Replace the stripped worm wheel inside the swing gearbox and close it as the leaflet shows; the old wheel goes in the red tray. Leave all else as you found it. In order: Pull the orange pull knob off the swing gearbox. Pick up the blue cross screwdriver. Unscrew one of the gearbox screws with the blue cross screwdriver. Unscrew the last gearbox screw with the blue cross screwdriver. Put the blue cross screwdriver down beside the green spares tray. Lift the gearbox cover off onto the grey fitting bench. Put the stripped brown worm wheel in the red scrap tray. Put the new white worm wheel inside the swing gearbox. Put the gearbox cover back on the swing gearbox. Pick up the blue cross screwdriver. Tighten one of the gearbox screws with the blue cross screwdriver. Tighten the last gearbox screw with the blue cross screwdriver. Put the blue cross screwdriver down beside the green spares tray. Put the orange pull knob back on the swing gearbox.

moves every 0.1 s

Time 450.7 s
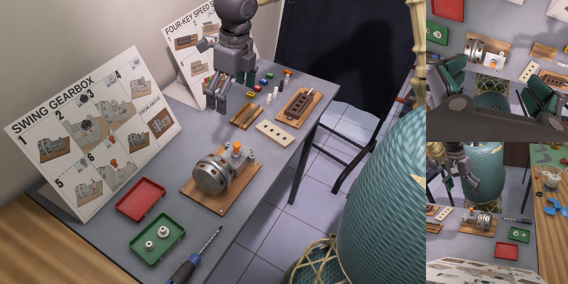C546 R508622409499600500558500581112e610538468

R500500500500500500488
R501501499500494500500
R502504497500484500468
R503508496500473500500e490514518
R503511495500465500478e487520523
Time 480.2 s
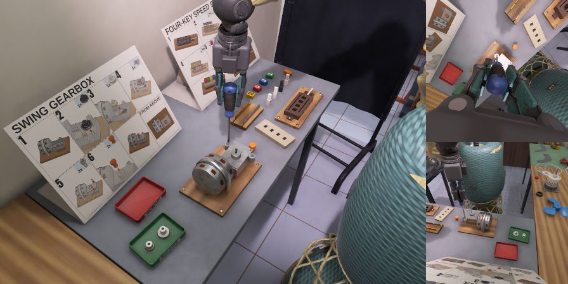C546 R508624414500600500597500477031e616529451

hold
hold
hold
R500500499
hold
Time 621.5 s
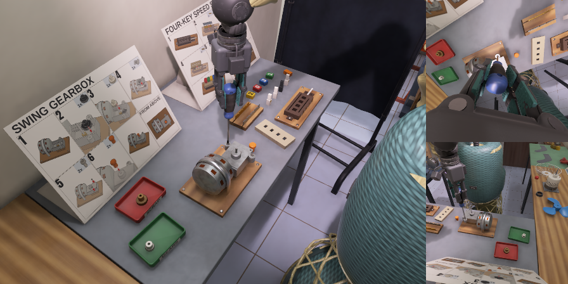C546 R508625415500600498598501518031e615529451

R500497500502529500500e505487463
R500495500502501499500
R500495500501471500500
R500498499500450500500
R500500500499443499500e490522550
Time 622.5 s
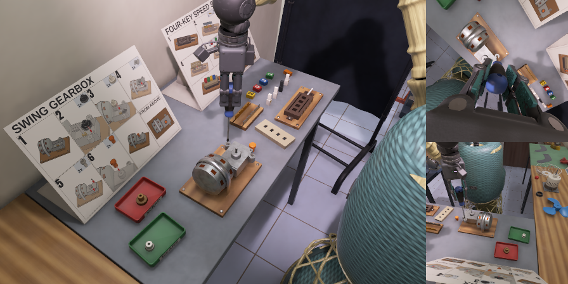C546 R508624414499600501491499600031e608544476

R501500500499443499500e484531533
R501500500499443499500
R500501500500444500500e484531527
R501500500500445500500
R501500500499445499500e485530521
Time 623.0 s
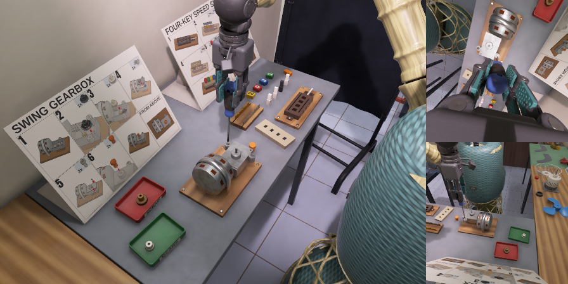C546 R509623415500600500408500539031e600561492

R500500500499445499500
R499501501500445500500e484529517
R500500500500445500500
R500500500500445499500e484528513
R499500500500445499500
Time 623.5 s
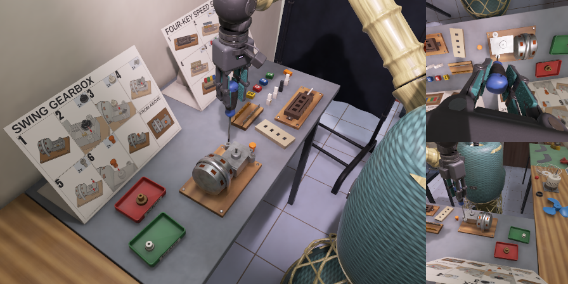C546 R508623415500600500421500438031e592577501

R498500500499446499500e484528510
R499500500499447500500
R499500500500447500500e485526507
R499499499500447500500
R499500499500448499500e484525504
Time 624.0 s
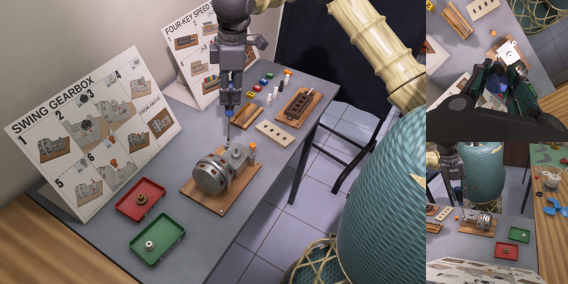C546 R508623415500600500512500401031e583591505

R499500499500448499500
R499500499499454499500e487522502
R499500499500474500500
hold
hold
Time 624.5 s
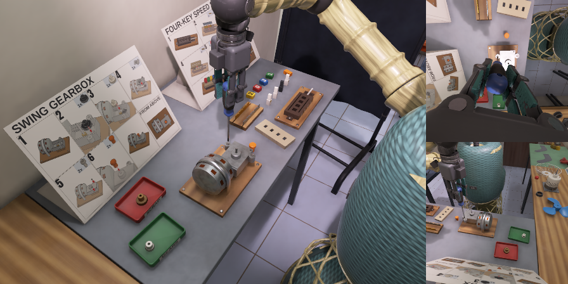C546 R507623415500600501560501420031e578600506

hold
R500501499
R500502498499500500500
R500503498
R500505500500504500500
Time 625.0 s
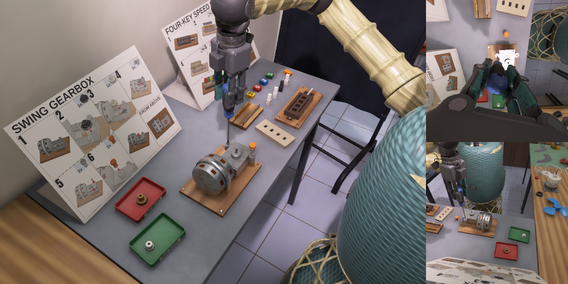C546 R507624415500600500560500420031e578600506

R500504500500522500500e505493500
R501502500500542500500e510484499
R501502500500551500500
R502502500500552500500e514477497
R502501500500552500500
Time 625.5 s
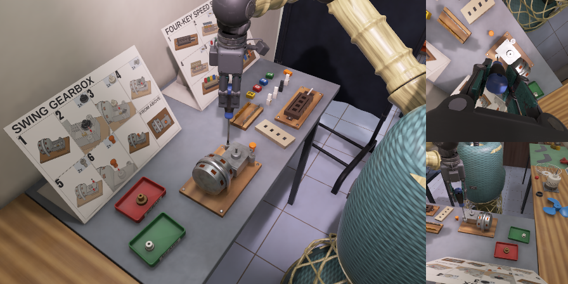C546 R508625415499600500482500402031e584591505

R501501500500552499500e513476493
R501501499500553499500e512477492
R501502499501554499500
R502502498501555499500e514473489
R501502498501555499500
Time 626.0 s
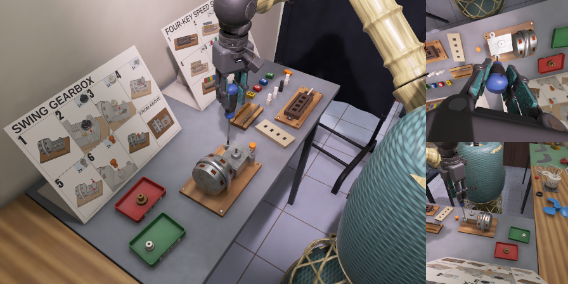C546 R508625415499600500406499466031e592576501

R501502499500555499500e513473486
R501502499500555499500e513474486
R501502499500555499500e513473483
R500502498501555499500e512472479
R500502498501556499500
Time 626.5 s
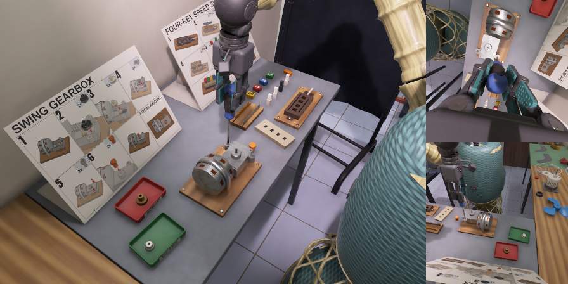C546 R508625414499600500424499564031e600561492

R500502499500556499500e512471475
R500502499500556499500
R499502499500555498500e511471470
R499502499501556498500e510472468
R500502499501556499500
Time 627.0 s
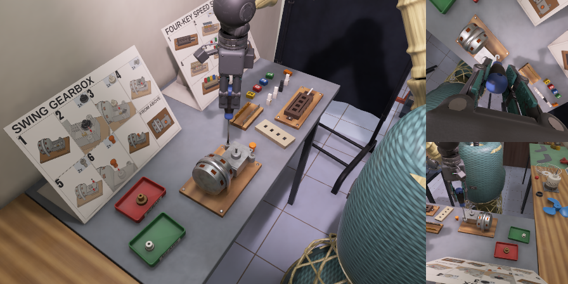C546 R508625414499600500519500598031e608545477

R500502500500539499500
R500502500500516499500
R500502500500504499500
hold
hold
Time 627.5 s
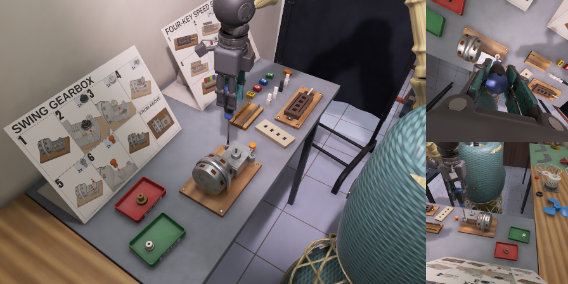C546 R508625414499600500542500591031e611539470

hold
hold
hold
hold
hold
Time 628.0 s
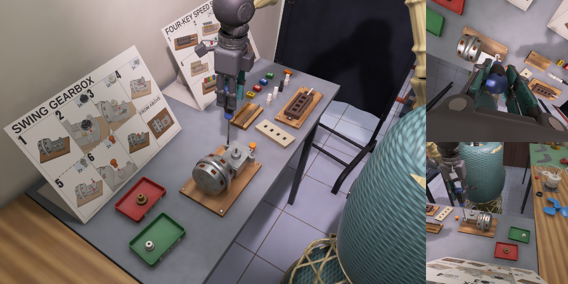C546 R508625414500600500542500591031e610539470

hold
hold
R499502500500524499500e503491485
R499502500500544499500
R499502499501534500500
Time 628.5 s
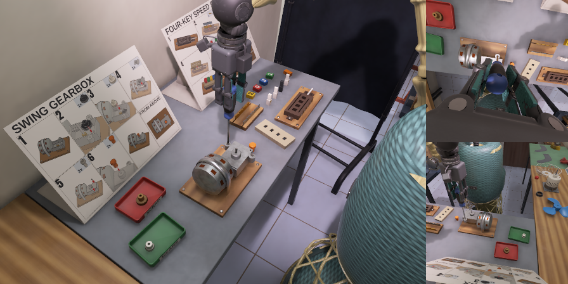C546 R508625414500600499571500570031e612536464

R500502499501515500500e502493488
hold
hold
R500496500
R500490499501502500500
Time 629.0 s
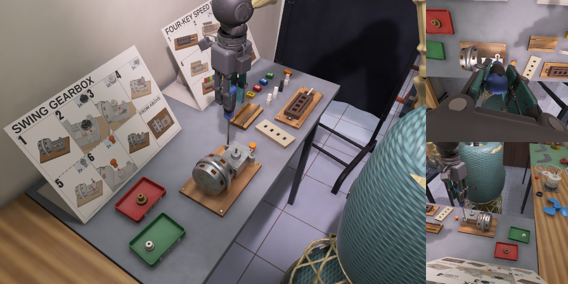C546 R508625414500600499574500567031e613534462

R501481498501489500500
R504472497500474500500e503507517
R506478497500464500500e499514527
R504490498500459500500e494519529
R504494496500456499500e491521528
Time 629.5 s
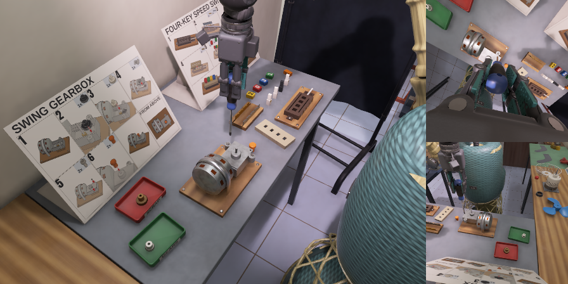C546 R510616413500600500525500597031e613539471

R505493496500456499500e490521526
R505494496499456499500e490520525
R505496496499456499500e489521524
R505497496499456500500e488521522
R505497496499456500500e489521520
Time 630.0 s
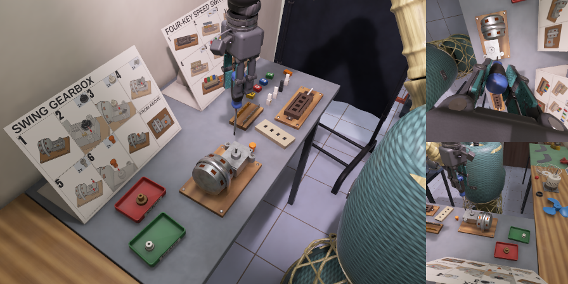C546 R513613411500600500443500582031e607551484

R505497496500456500500e487522518
R504498496500456500500e486522517
R504498496500456499500e486522516
R505498496499455499500e486522515
R505499496499455500500e486522514
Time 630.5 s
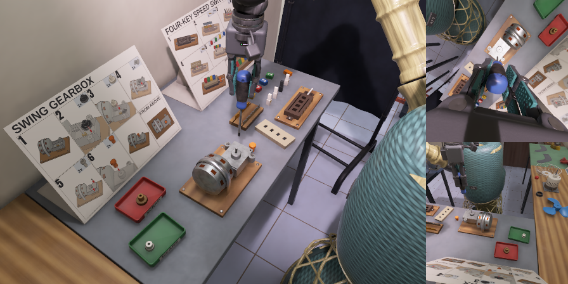C546 R515612409500600500401500511031e600563494

R505499496500455500500e486522513
R505500496500456500500e485522511
R505500496500456499500e485523510
R506501496500456499500e484523509
R505502496499456500500e484523508
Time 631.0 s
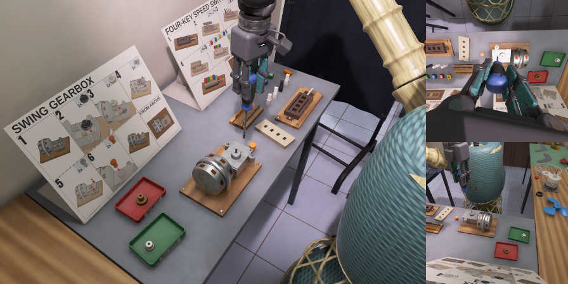C546 R518612407500600500427500432031e592575500

R505502496499456500500e489517506
R505502496500455499500e496506502
R505502496500456499500e498502500
R505504496500456500500e500502501
R505506497499456500500
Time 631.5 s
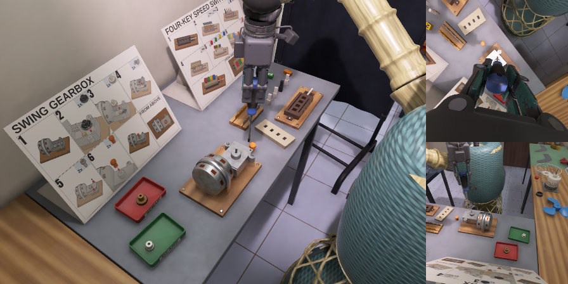C546 R521614405500600500503500400031e589580501

R505506496499457500500
R505509496500458500500e483525506
R505512496500460499500e482528506
R503516497500468499500e486525506
R502518498500478500500e490520504
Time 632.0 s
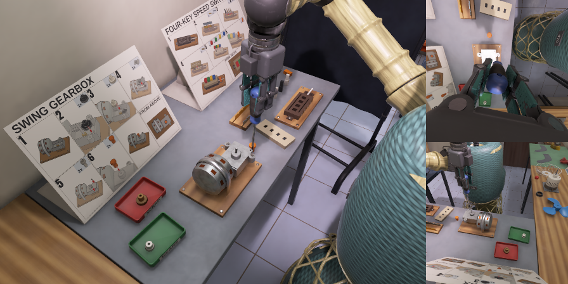C546 R523620404500600500567500426031e581593504

R502511498500489500500
R501503499
hold
hold
R500504500
R500508500
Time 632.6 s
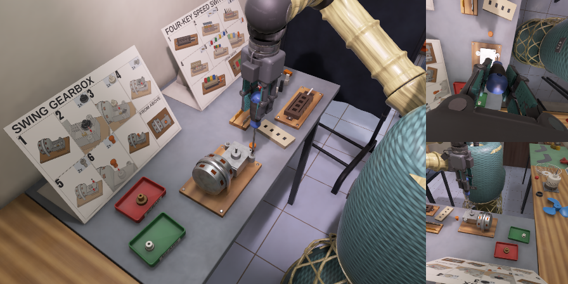C546 R524623403500600500572500430031e580596505

R500506500
R500502500
hold
hold
R500502501500523500500e507491500
R500502501500547500500
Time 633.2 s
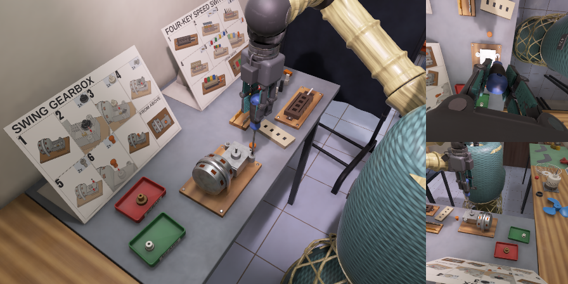C546 R524624404500600500561500421031e581595506

R501503501500555500500e521471497
R501502501501555500500
R501502500501555499500e519471493
R501502500501555499500
R501502500501556500500e520470490
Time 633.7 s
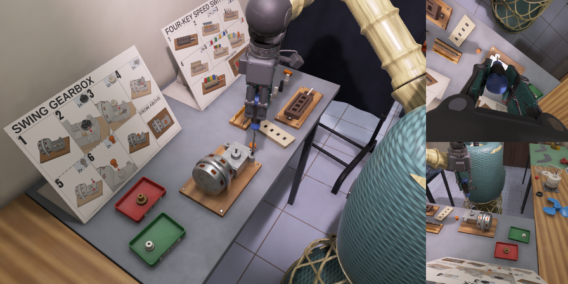C546 R524624404500600500462500408031e592578502

R502502500501556500500
R501502500500555500500e520470486
R501502499501555499500
R501502499501556499500e519468480
R501502499501558499500
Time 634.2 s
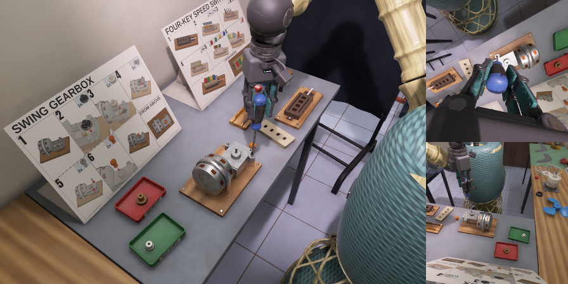C546 R525625404500600499401500489031e604561494

R501502499501558499500e520468475
R501503499501558499500
R500503499501558499500e519467468
R500503498501558499500
R500503499501558499500e518468461
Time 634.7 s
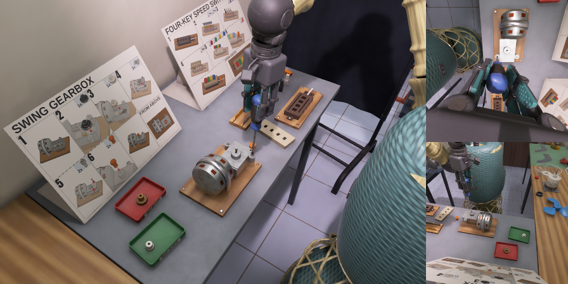C546 R525625403499600499446501584031e616543478

R500503499501559499500
R500503499501559499500e517471454
R500503499501558499500
R499503499501558499500e515474445
R499503499501558499500
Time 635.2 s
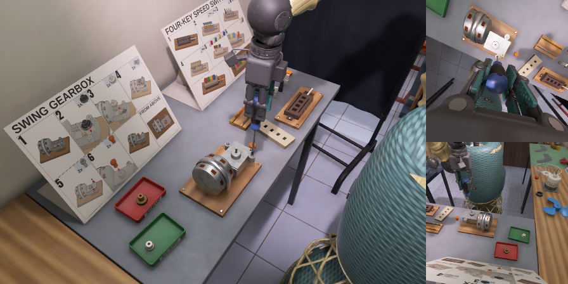C546 R524625403499600499551501586031e626527453

R500503500501557499500e512479440
R500503500501554499500e509485451
R500503500501545499500e503492472
R500503500501525499500e500497490
hold
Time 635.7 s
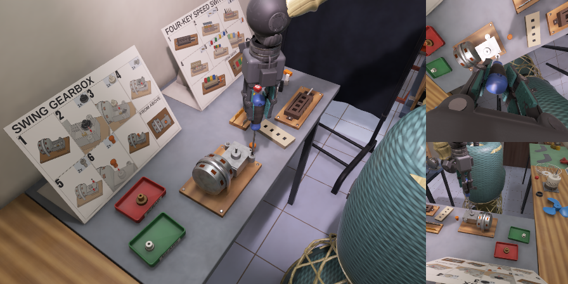C546 R524625403500600499598500518031e630521434

hold
R501498500e499501504
R501494499501497499500e498504515
R500495499501483499500e493510534
R500498500500469500500e490514543
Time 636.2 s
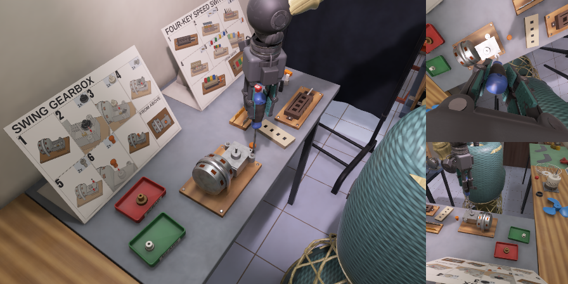C546 R525623403500600501596500528031e629523441

R499500501499462500500
R500500499499454500500e486519546
R501500498499446500500
R501500500500443499500e480528550
R501500500500442499500
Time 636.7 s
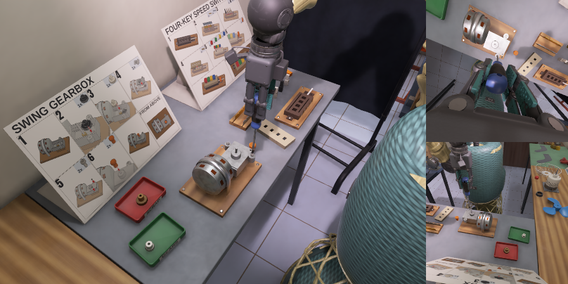C546 R525623403500600500535500594031e621535467

R500500500499442500500e478532542
R500500500499444500500
R500500501499449500500
R500500499500454499500
R500500499500454499500
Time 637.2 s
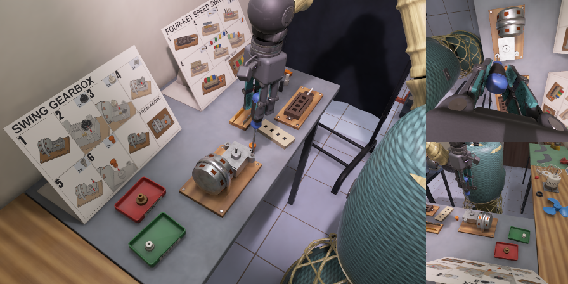C546 R525623403500600500439500579031e611550485

R500501500500449500500
R500501501499445500500e481531524
R500500501499443500500
R499500500500443500500e478533521
R500500500500444499500
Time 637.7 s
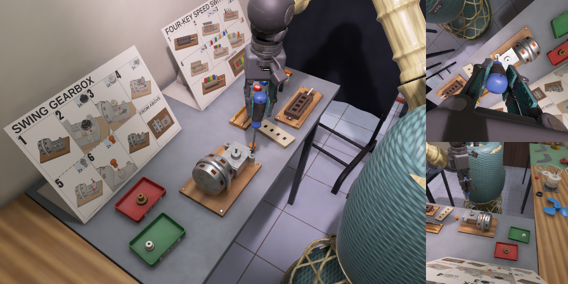C546 R525623404499600500401499486031e600566497

R499501500500444499500e478532515
R499500500499445500500
R499500500499445500500e479532512
R500500499500445500500
R499501499500445499500e478531507
